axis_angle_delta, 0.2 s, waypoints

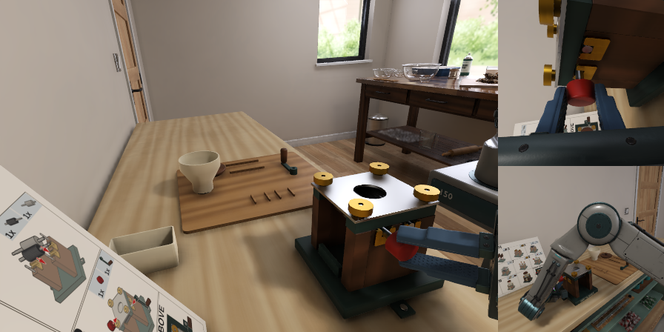R 574 180 115, 56 -81 -16, -26 1 -97, 30. Base. Camera 824 374 342, -25 -89 -39, -95 30 -6

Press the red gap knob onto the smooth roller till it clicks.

position: 0.1 -0.4 0.0; rotation: -0.68 -0.73 -0.07 0.4; gripper: 2.0
base: 0.0 0.0 0.0
